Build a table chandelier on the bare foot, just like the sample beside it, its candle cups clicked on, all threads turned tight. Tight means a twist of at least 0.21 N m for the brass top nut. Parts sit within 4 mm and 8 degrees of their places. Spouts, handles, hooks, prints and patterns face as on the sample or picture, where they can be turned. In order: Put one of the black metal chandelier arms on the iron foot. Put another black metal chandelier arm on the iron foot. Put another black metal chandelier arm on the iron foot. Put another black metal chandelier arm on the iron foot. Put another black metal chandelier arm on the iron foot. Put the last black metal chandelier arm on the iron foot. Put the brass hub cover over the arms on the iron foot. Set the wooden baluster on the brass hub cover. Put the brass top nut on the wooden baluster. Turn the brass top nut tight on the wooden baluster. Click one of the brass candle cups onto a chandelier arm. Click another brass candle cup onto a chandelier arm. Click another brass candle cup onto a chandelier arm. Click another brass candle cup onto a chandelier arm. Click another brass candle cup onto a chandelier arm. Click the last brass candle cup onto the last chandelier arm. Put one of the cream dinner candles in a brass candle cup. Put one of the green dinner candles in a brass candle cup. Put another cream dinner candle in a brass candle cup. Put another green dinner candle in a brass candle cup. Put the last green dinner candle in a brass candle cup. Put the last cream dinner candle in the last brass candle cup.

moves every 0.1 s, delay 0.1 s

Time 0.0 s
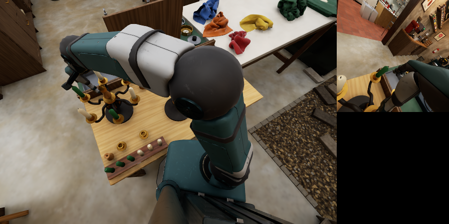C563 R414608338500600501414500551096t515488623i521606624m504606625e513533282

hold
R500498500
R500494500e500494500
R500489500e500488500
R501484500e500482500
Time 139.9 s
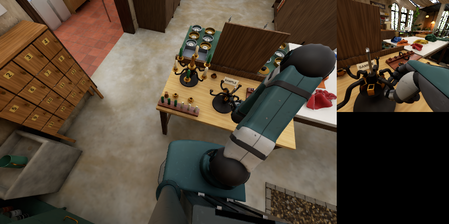C563 R608687362479582554596506528021t515529624i524565625m506565625e588556317

R505506497478496511500
R505507496477496512500
R505508495477496513500
R506508495477495513500
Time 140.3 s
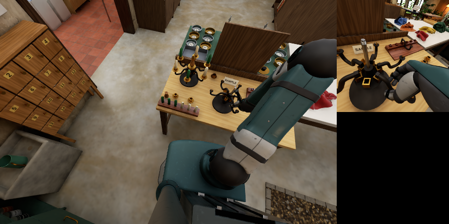C563 R609690359462590523591532527021t515529624i524565625m506565625e587552313

R506508495478495513500
R505508495481496513500
R503507496484496512500
R502505497488497509500
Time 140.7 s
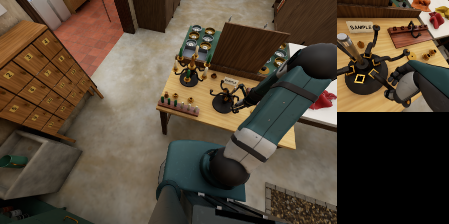C563 R610693357445583494581555520021t515529624i524565625m506565625e590557316

R502503498493498505500
R501502499497499502500
hold
hold
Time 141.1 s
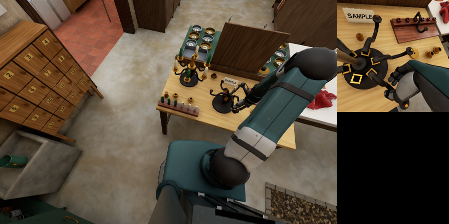C563 R611694356442580487578560518021t515529624i524565625m506565625e592559317

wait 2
Rt500505500i500497500m500495500
hold
Rt500505500i500497500m500495500
Rt500504500i500497500m500495500
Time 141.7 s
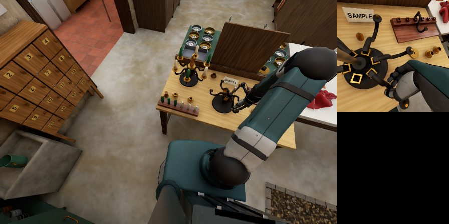C563 R611694356442580487578560518013t515533624i524563625m506560625e592559317

Rt500499500i500497501m500495500
Ri500497501m500495500
Ri500495500m500500499
Ri500494500
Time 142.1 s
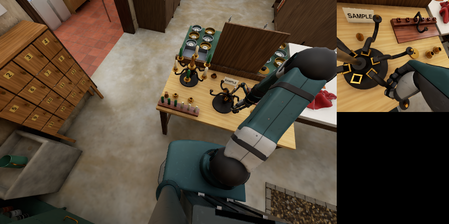C563 R611694356442580487578560518011t515532625i524559626m506557626e591559317

Ri500494500
Ri500494500
Rt501508498i499497498m500497499
Rt501513496i499496497m500495498
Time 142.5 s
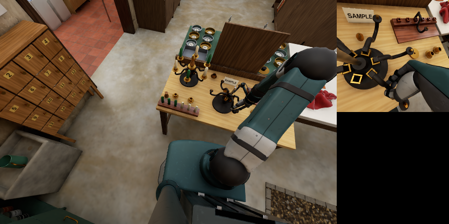C563 R611694356442580487578560518010t515531625i524554627m506558625e591559317

Rt501513496i499496497
Rt501512496i498493497m499495498
Rt501513496i498492497m499494498
hold
Rt502513496
R500497500
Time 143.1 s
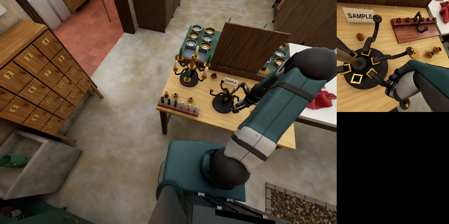C563 R611694356442580487578560518006t515534624i524555625m506556625e591559317

R500492500
R500486500
R500481500500501500500
R496480497499507500500t502514495
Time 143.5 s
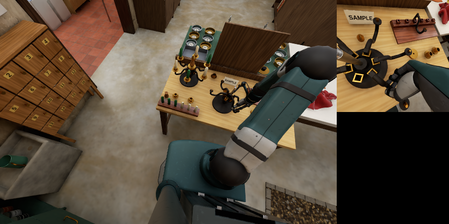C563 R610691356442580487578560518006t515534624i524555625m506556625e590557316

R490482492499516501500t502516495i498491497m500493497
R482485488500524500500t502518494i498490496m500492496
R474489485500529500500t502518494
R470491490499530501500i497490496
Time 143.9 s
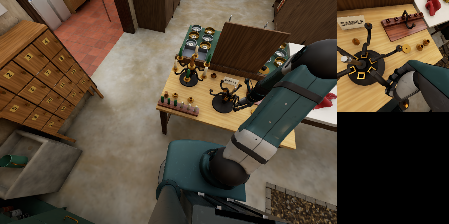C563 R605683353440580504580560495006t515535624i525555625m507556625e584547310

R470491501499527501500
R473493513499526500500
R478496522499526500500
R484504522499525500500
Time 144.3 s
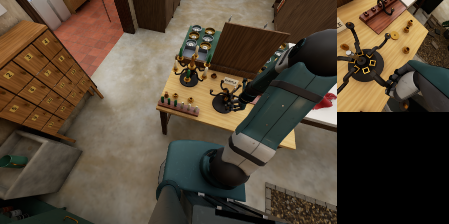C563 R592679355447580528570560462006t515535624i524555625m507556624e576544311

R490513515499522500500
R495515508499517500500
R498513503500510500500
R500508500500505500500
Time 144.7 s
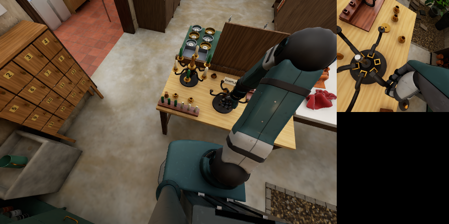C563 R589684362457580541556560443006t515535624i524555625m507556624e575548316

hold
Rt502516495i498491497m499493497
hold
hold
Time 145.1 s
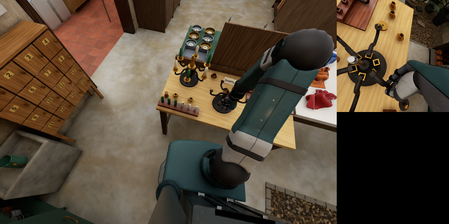C563 R589686362458580542554560441006t515535624i524555626m507556624e575548317

R500500500
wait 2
R500501500501499500500
R500502499501498500500
R500502499
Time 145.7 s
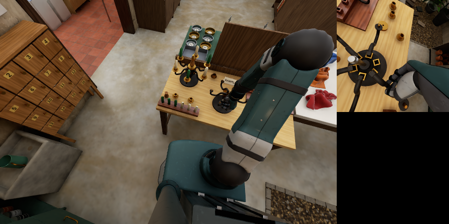C563 R589686362458580542555560442006t515535624i524555626m506556625e575549317

R499502499500499500500
hold
R500501499500499500500
R500502499
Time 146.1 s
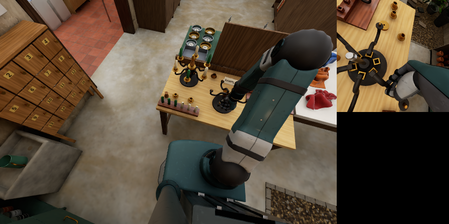C563 R588687361457580542556560443006t515535624i524555626m506556625e575549317

R500503500
R500504500
R500504500
R500503500
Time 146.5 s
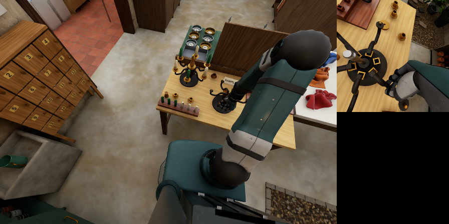C563 R588688361457580541556560443006t515535624i524555626m506556625e575550318

hold
hold
hold
hold
R500504500
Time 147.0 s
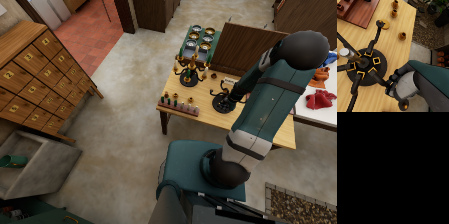C563 R588689361457580541556560443006t515535624i524555626m506556625e576550318

R500508500
R500511500
R500510500
R500506500
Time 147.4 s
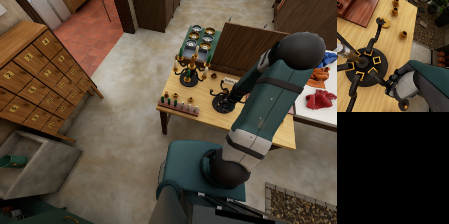C563 R588693361457580541556560443006t515535624i524555626m506556625e577553320

hold
Rt501515494
hold
Rt500512496i499493497m500495497
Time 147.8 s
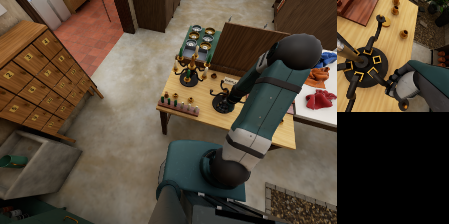C563 R588694361457580541556560443006t515535624i524555626m506556625e577554321

Rt500504499i500498499m500498499
R500500500t500499500i500501500m500501500
Rt500497500i500503500m500503500
R500499500t500495500i500505500m500505500
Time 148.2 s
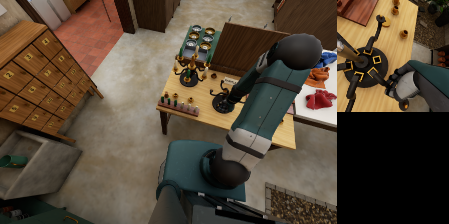C563 R588694361457580541556560443008t515533624i524556626m507556625e577554321

R500493500t500492500i500512499m500509500
R501487499501500500500t500496500i499509499
R504477499503498498500i499505500
R510469499506497497500
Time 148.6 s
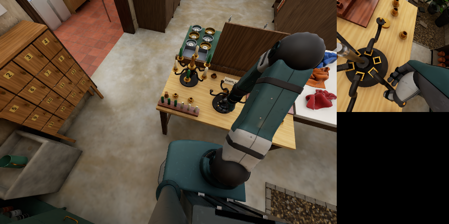C563 R589690361457580542557560444024t515527624i524567625m507566625e576549317

R523471496509497495500
R537478494511498493500m500500501
R547487494511499491500
R551495493511500490500
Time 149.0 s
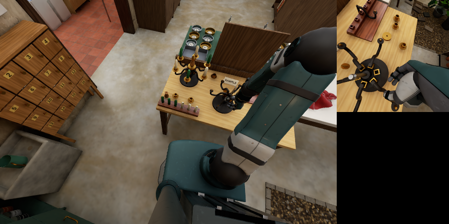C563 R601678360462577552565562455025t515527624i523567626m507566625e579543307

R553501493510500488500
R553505493509499487500
R554507496508498486500
R555507500508498485500
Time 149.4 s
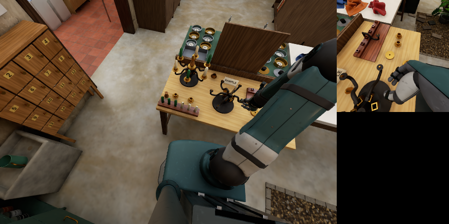C563 R621678359473574561574557464025t515527624i523567626m507566626e587545305

R554507504507497484500
R553507509506495484500
R552507514505494483500
R551507518504494483500
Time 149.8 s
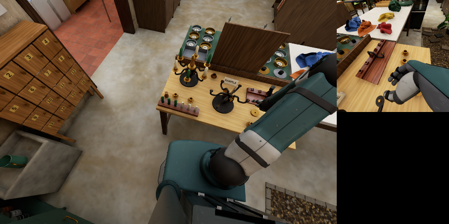C563 R645681362486572568587542474025t515527624i523567626m507566626e597553306

R549507522503493483500
R546507526503493482500
R544507530503493483500
R543507532502494486500
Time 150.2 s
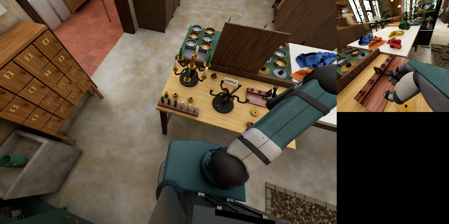C563 R666683372497571571597519485025t515527624i523567626m507566626e606566309

R543508533501497492500
R541510532
R536515528
R529519522
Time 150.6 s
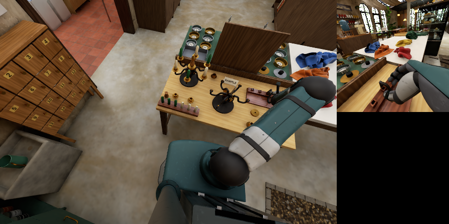C563 R686687388502570572599506491025t515527624i523567626m507566626e612587314

R517518513
R507515505
R502509501
hold
